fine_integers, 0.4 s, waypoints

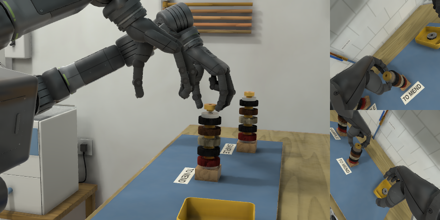R 539 -102 1120, 0 0 -100, 92 40 0, 67, tips 15 5 124, 21 87 125, 4 88 125, -12 88 122, -27 90 109. L 594 122 1062, 0 0 -100, -98 22 0, 34, tips 15 -22 124, 23 -71 126, 6 -71 126, -10 -41 63, -22 -40 57. Camera 766 -897 1233, -26 95 -18, 96 27 1
53906,-10156,111983,17210,26228,-22,6696,1506,548,12436,2118,8735,12520,357,8753,12535,-1240,8800,12189,-2714,8963,10904,59355,12156,106197,19647,-24499,-41,3433,1475,-2196,12434,2323,-7119,12556,596,-7139,12555,-992,-4095,6338,-2205,-4021,5674

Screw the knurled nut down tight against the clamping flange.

53915,-10210,111976,17208,26229,-16,6681,1517,533,12439,2114,8798,12519,361,8772,12538,-1236,8820,12190,-2708,8967,10919,59503,11908,106182,28588,-12954,-2,3417,1489,-2175,12436,2320,-7124,12554,594,-7147,12552,-989,-3993,6559,-2167,-3987,5775
